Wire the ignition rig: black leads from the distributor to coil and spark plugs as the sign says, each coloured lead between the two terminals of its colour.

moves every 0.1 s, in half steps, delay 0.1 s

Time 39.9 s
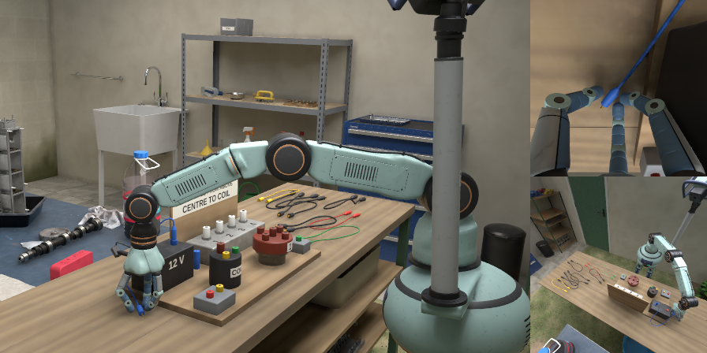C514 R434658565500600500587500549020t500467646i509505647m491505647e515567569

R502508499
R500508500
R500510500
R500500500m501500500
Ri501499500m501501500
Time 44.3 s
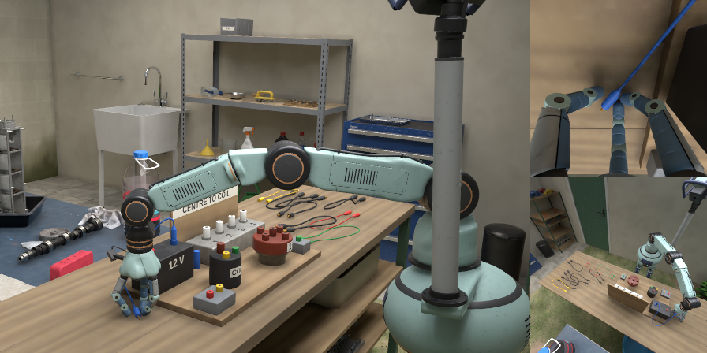C514 R432659562500600500587500549021t500467646i509506648m490506648e515571567

R537424475i499499498m502499498
R552418469t500499500i499499498m502499498
R542440475i499499499
R517476489t500499501
R502500499
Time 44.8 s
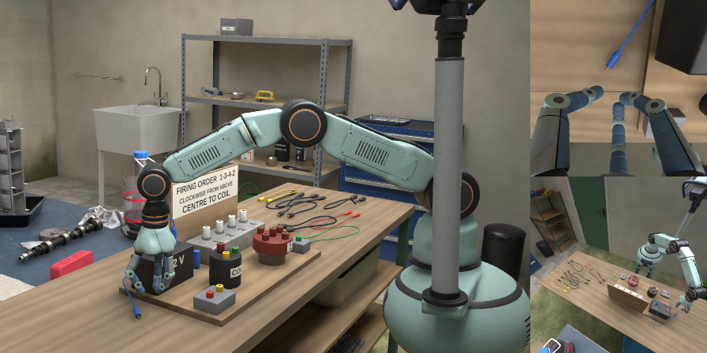C514 R442642556499600500587501549019t500467646i509505647m492505646e522547565

hold
hold
R512484493
R522472489
R516478492
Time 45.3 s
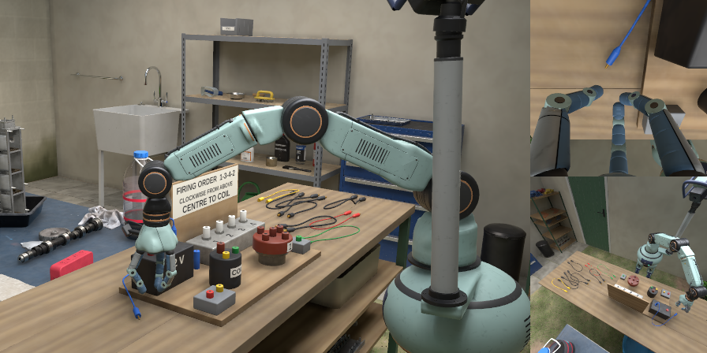C514 R444640555500600500587500549019t500466647i508505647m492505646e522545564

hold
hold
hold
hold
B502505500
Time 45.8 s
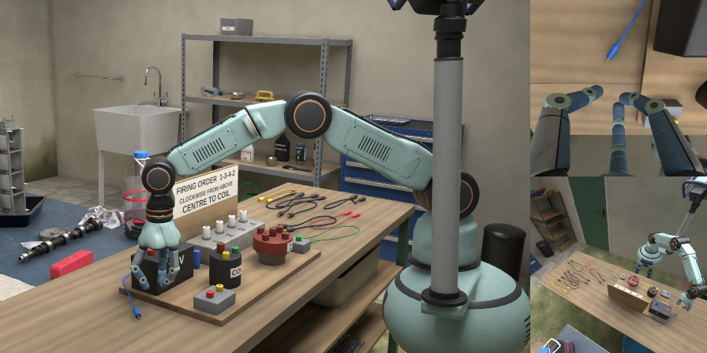C514 R445638554500600500587500549019t500466647i508505647m492505646e524542564

B505513500
B509521500
B511526500
B511527501
B509523501
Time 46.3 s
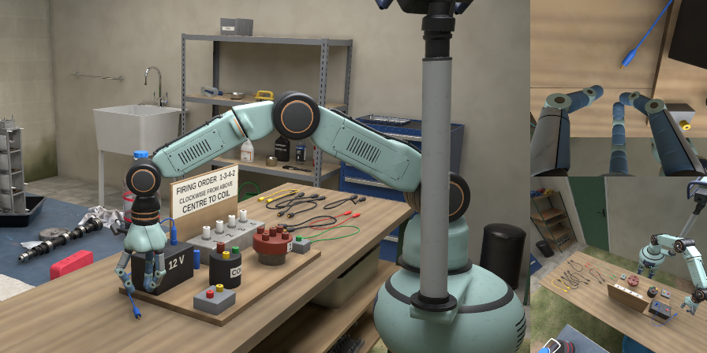C514 R437638548500600500587500549019t500466647i508505647m492505646e517542559

B506516500
hold
hold
hold
R496514529491500493500 B500501500
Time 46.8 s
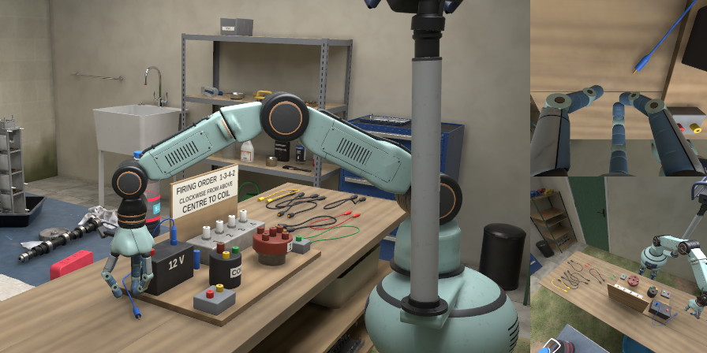C514 R432638544500600500587500550019t500466647i508505647m492505646e511542554

R487534554483502483500
R482542569477502479500
R485540572475500480500
R492532563482500488500
R494526545493500494500
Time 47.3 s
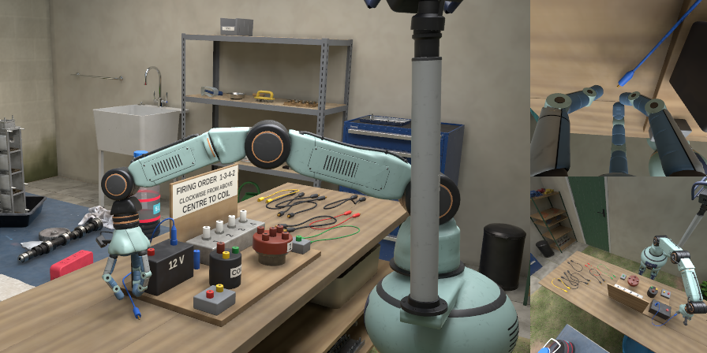C514 R430647559515597483587495549019t500466647i508505647m492505646e504559565

R495514521
R498506507
hold
hold
hold
hold
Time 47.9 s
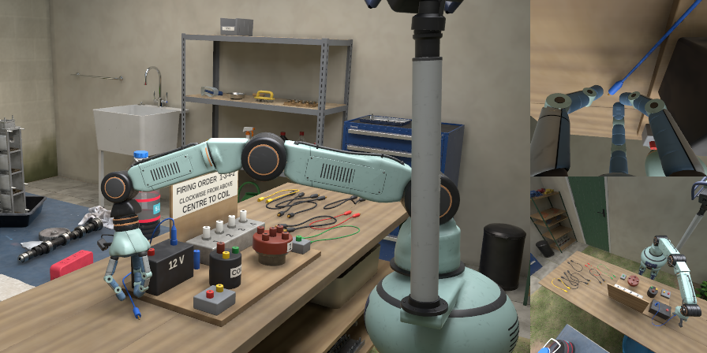C514 R429649563516597481587495549019t500466647i508505647m492505646e502567568

hold
R507510497503504501500
R512522493506508504500
R514528492510510505500
R514532492510510505500
R509530496508508505500
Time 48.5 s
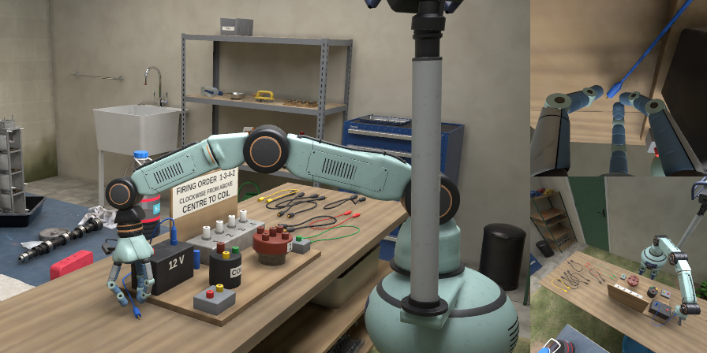C514 R431653562513598485589495545019t500466647i508505647m492505646e504562567

R504522499506506504500
R502512499
hold
R501500502502500499500
hold
